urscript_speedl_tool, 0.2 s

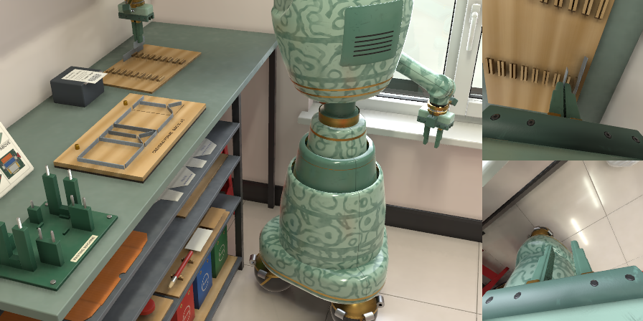R 640 1103 1912, -1 100 0, 78 1 -62, 30. L -363 773 2078, -1 100 0, -92 -1 39, 1. Base. Camera 1652, -1 52 85, 100 2 0

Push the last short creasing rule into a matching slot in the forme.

speedl(in_tool([0.000, 0.000, 0.000, 0.00, 0.00, 0.00]), a=5) # right
rq_move(185) # right
speedl(in_tool([0.145, -0.147, -0.048, 0.04, -0.01, -0.05]), a=5) # left
rq_move(255) # left
set_base([0.000, 0.000, 0.00])
